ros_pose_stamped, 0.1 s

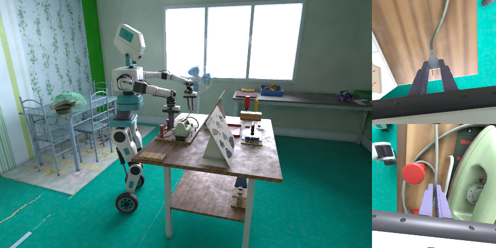R 406 -285 76, 0 0 -100, 96 -29 0, 7. L 582 253 73, 8 1 -100, -93 36 -7, 26. Base. Camera 479 -2008 679, 2 95 -32, 100 -2 0
right_pose: {position: {x: 0.4062, y: -0.2848, z: 0.0763}, orientation: {x: 0.803, y: 0.596, z: 0.001, w: 0.000}}
right_gripper: {position: 0.0066}
left_pose: {position: {x: 0.5816, y: 0.2532, z: 0.0729}, orientation: {x: -0.567, y: 0.823, z: -0.020, w: 0.035}}
left_gripper: {position: 0.0262}
base: {forward: 0.0000, left: 0.0000, turn_left: 0.000}

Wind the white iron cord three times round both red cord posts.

right_pose: {position: {x: 0.4072, y: -0.2833, z: 0.0773}, orientation: {x: 0.803, y: 0.597, z: 0.005, w: -0.002}}
right_gripper: {position: 0.0000}
left_pose: {position: {x: 0.5670, y: 0.2494, z: 0.0739}, orientation: {x: -0.564, y: 0.825, z: -0.019, w: 0.030}}
left_gripper: {position: 0.0166}
base: {forward: -0.0001, left: 0.0000, turn_left: 0.000}
